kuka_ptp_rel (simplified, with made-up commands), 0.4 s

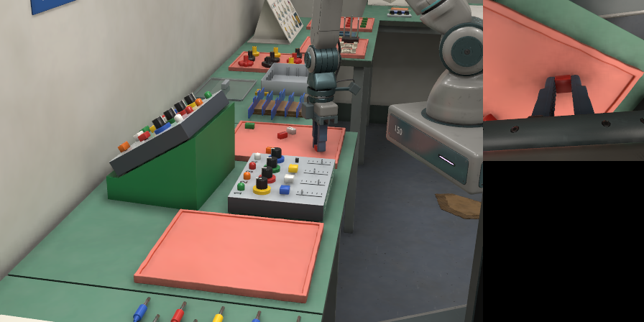R joints 35 38 -12 136 48 10 -91, 293 -238 807, -1 0 -100, 2 100 0, 19. Torso joints 546. Base. Camera 979 1271 1420, -28 -89 -37, -95 30 0

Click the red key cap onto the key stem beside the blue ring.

PTP_REL {A1 -12.64, A2 -3.02, A3 -8.00, A4 1.09, A5 2.89, A6 4.34, A7 6.65}
GRIP(0.0)
